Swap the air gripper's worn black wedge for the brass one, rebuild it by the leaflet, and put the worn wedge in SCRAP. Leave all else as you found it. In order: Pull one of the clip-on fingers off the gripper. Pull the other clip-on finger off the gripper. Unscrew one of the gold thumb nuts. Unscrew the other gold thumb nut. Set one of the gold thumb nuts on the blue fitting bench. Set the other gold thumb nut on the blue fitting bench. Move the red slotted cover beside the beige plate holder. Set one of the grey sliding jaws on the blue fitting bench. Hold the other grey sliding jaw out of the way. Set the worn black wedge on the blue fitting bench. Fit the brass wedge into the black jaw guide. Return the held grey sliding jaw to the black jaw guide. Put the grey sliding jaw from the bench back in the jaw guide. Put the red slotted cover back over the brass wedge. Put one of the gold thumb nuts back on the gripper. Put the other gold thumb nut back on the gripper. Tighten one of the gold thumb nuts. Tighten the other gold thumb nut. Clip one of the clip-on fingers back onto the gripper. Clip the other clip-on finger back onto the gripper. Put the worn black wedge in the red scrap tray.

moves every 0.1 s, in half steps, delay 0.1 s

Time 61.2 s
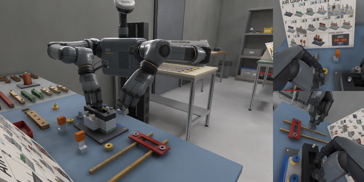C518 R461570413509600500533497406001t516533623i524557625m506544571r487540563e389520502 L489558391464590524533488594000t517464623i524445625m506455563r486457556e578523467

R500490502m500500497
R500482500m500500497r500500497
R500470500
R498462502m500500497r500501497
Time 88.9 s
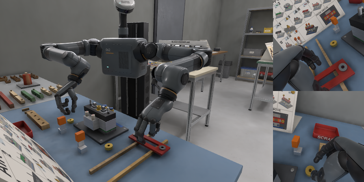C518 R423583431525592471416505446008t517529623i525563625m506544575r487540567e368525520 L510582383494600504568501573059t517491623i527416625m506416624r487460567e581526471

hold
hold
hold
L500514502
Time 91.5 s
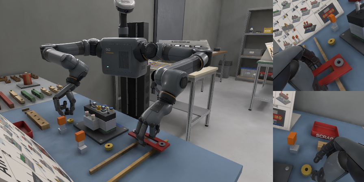C518 R422585431524593471416505446008t517529623i525563625m506544575r487540567e368524520 L508583384494600504568501573044t516484623i526423624m506423624r487460560e581525472

L455428528
L451422530r500499498
L451422532
L451428530
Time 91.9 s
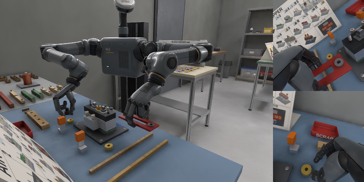C518 R422585431524593471416505446008t517529623i525563625m506544575r487540567e368524520 L498567391494600504568501573044t516484623i526423624m506423624r487459557e581519471

L445448532500502500500r500498499
L439470538
L430486543
L420494549
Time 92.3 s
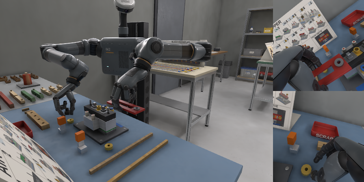C518 R422585431524593471416505446008t517529623i525563625m506544575r487540567e368524520 L485559399494600504569501572044t516484623i526423624m506423624r486457556e578521467

L416498551
L418498551
L426498547
L437500539
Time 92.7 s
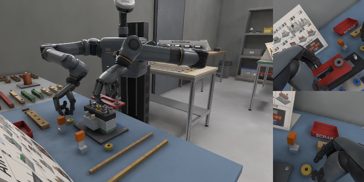C518 R422585431524593471416505446008t517529623i525563625m506544575r487540567e368524520 L467559410494600504569501572044t516484623i526423624m506423624r486457556e570528460

L459508526
L479516515
L492512506
L498504502
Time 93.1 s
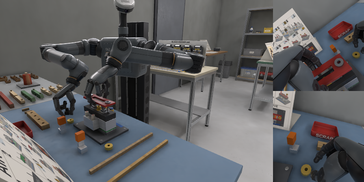C518 R422585431524593471416505446008t517529623i525563625m506544575r487540567e368524520 L461561414494600504569501572044t516484623i526423624m506423624r486457556e566532458

Lt503476495
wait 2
L500502500502500500500
L500504498504500500500
L500506498
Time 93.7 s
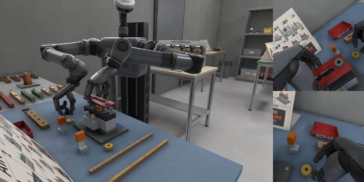C518 R422585431524593471416505446008t517529623i525563625m506544575r487540567e368524520 L461562414494600505569501572044t517484623i526423624m506423624r486457556e566532458

L500506500
L500506502
L500506502
L500508502
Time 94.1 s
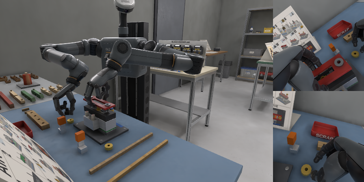C518 R422585431524593471416505446008t517529623i525563625m506544575r487540567e368524520 L461563414494600506569500572044t517484623i526423624m506423624r486457556e566533458

L500508500
L500508500
L500510500
L500510502
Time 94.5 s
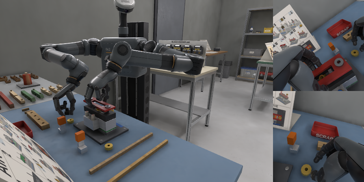C518 R422585431524593471416505446008t517529623i525563625m506544575r487540567e368524520 L461565413494600506569500572044t517484623i526423624m506423624r486457556e566533458

L500508502
L500506500
L500506500
L500504500
